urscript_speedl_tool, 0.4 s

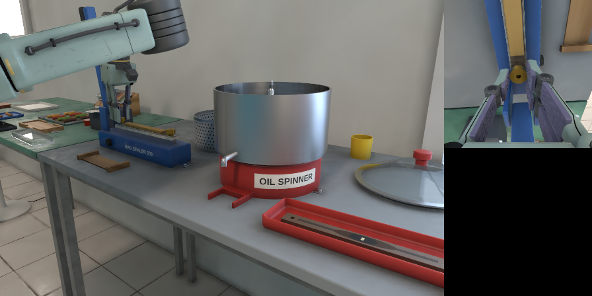R -301 184 984, -8 99 8, -72 0 -70, 22. Base. Camera 1048, 0 29 96, 100 2 0

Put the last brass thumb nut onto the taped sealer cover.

speedl(in_tool([0.000, 0.005, 0.000, 0.17, 0.00, 1.63]), a=5)
rq_move(255)
set_base([0.000, 0.000, 0.000])
